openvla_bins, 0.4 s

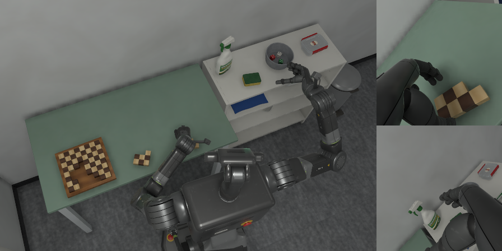R 399 -218 1457, -79 -21 57, 53 -70 48, 96, tips 15 -12 123, 21 106 124, 4 106 125, -13 107 122, -28 104 102. L -13 74 1761, -4 43 90, 9 90 -43, 69, tips 15 -5 124, 24 -89 126, 6 -89 126, -9 -41 66, -21 -39 60. Base. Camera 1661, 3 -45 -89

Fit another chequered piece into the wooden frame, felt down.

128 128 128 128 128 128 255 128 128 128 128 128 128 128 128 128 128 128 128 128 128 128 128 129 129 128 128 128 183 128 128 128 128 128 128 128 128 128 128 128 128 128 128 128 128 128 128
